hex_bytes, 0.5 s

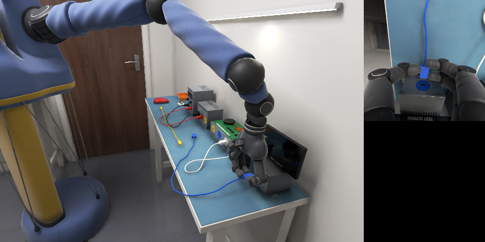R 213 451 527, 0 100 1, -32 -1 95, 10, tips 0 -18 158, 15 11 159, -15 18 160. Base. Camera 491, 0 42 91, 100 0 0

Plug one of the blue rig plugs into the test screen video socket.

7EB7FE808800800800FFF800800800800800800800800800800800800
